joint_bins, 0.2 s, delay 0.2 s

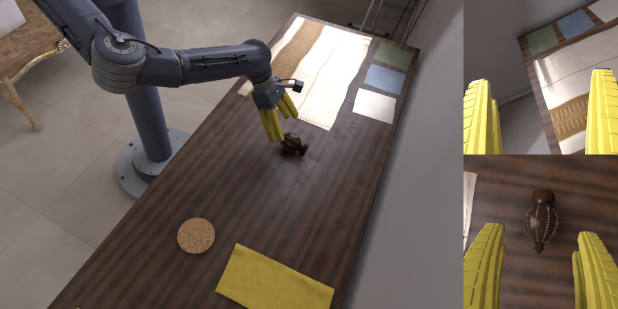R joints 76 11 -101 81 -155 74 53, 716 37 81, 52 10 -85, 19 -98 0, 86. L joints -35 59 52 110 -127 64 -33, 453 713 280, 82 7 -57, -6 -98 -20, 110. Camera 977 -545 778, -37 46 -81, 77 64 2

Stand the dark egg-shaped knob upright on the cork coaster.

123 124 129 116 129 121 124 199 128 128 128 128 128 128 128 255
